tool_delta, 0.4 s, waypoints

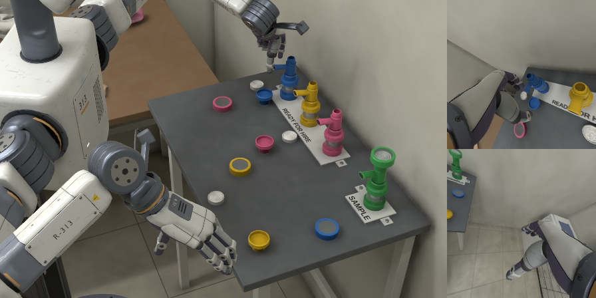R -58 867 732, 0 100 0, 99 0 -14, 96, tips 15 -12 123, 21 106 124, 4 106 125, -13 107 122, -28 104 102. L 125 1023 1530, -1 100 1, -31 1 -95, 58, tips 15 -10 124, 24 -83 125, 7 -84 125, -10 -40 66, -21 -39 60. Base. Camera 1186, -1 66 75, 100 1 0

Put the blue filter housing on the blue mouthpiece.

R501500499 L460471560499501465501t500500500i500500500m500500500r500500500l500500499 B500500500
